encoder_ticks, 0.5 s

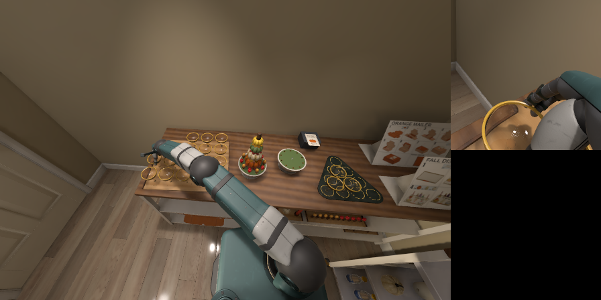R joints -53 75 44 19 34, 521 664 117, -17 33 -93, 90 44 0, 76, tips 15 3 125, 21 96 127, 4 92 125. Torso joints 671. Base. Camera 17 182 858, 63 6 -77, 10 -100 0
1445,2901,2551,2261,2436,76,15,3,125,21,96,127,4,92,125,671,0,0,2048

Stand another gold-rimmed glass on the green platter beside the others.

1453,2758,2611,2341,2435,61,16,18,126,21,90,128,4,82,125,671,0,0,2048
